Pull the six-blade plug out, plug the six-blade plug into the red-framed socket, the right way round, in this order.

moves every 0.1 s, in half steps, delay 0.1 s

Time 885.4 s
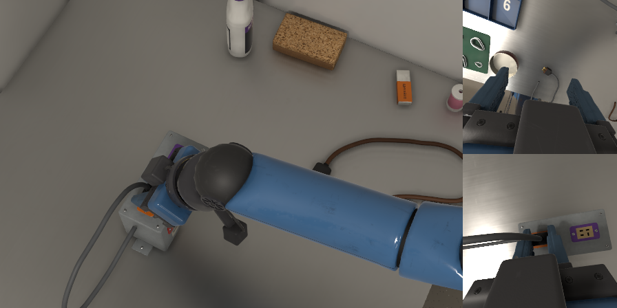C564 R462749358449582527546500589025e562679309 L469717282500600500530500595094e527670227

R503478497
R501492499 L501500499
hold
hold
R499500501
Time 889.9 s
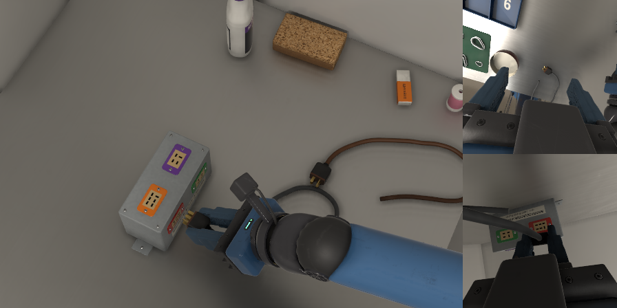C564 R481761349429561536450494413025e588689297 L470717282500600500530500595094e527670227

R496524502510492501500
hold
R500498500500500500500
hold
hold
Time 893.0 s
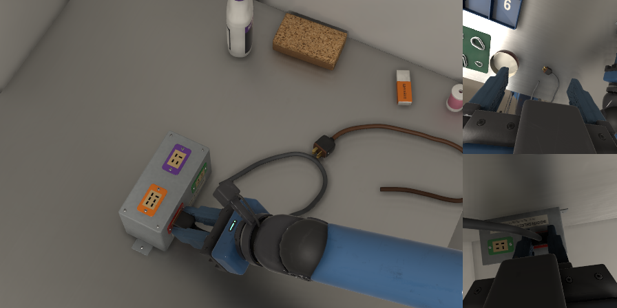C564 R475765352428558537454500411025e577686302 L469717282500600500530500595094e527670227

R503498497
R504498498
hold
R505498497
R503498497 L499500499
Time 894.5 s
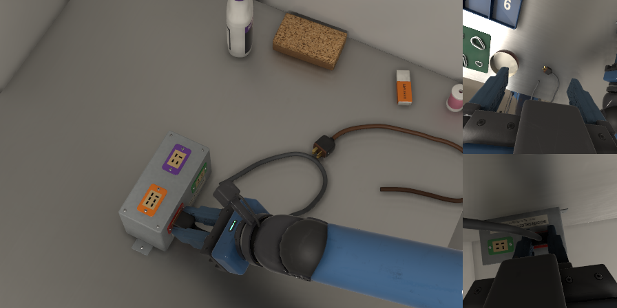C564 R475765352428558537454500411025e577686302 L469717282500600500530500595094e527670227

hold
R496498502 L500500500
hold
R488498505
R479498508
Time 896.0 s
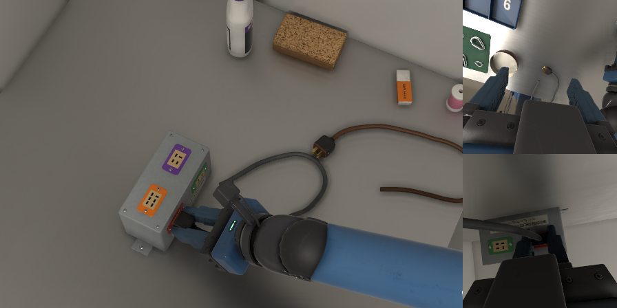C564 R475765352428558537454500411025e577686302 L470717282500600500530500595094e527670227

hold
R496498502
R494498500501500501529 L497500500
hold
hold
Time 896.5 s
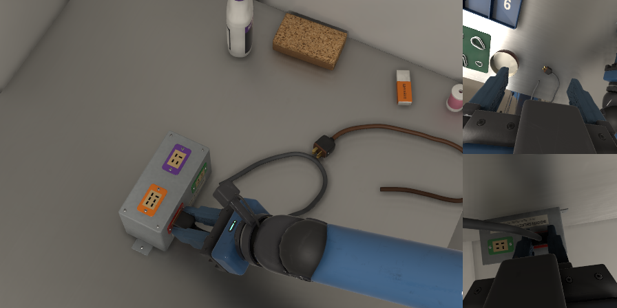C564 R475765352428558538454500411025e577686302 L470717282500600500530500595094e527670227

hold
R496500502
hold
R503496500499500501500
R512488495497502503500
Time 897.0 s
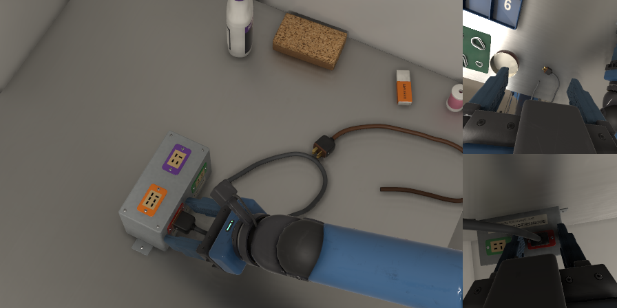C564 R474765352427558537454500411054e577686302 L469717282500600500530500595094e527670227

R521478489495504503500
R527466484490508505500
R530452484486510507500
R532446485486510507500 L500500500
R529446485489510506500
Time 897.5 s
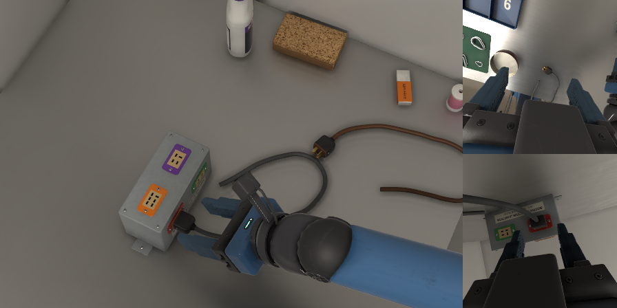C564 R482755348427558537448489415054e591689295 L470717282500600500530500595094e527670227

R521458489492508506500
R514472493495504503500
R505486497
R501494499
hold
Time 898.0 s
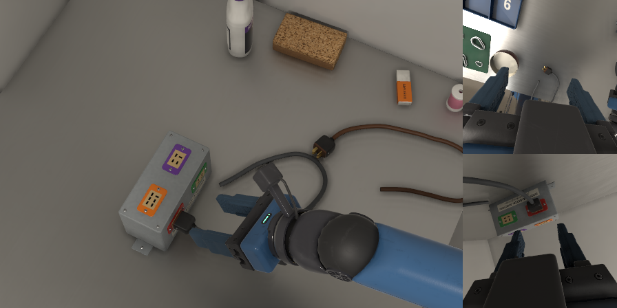C564 R485748347427558537445484418054e597690292 L470717282500600500530500595094e527670227

hold
hold
hold
hold
hold
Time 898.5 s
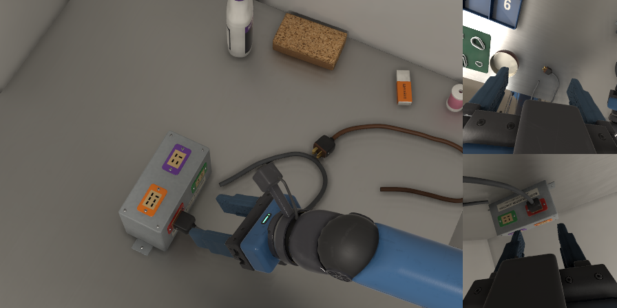C564 R485748347427558537445484418054e597690292 L470717282500600500530500595094e527670227

hold
R500500500
hold
hold
hold
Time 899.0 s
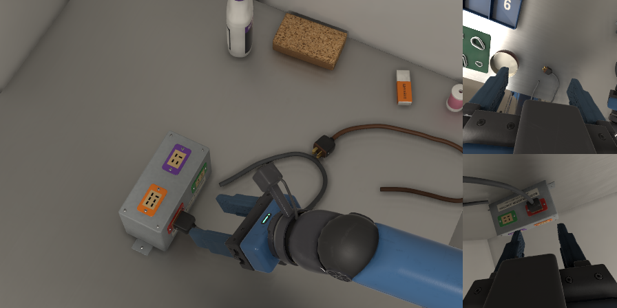C564 R485748347427558537445484418054e597690292 L470717282500600500530500595094e527670227

done
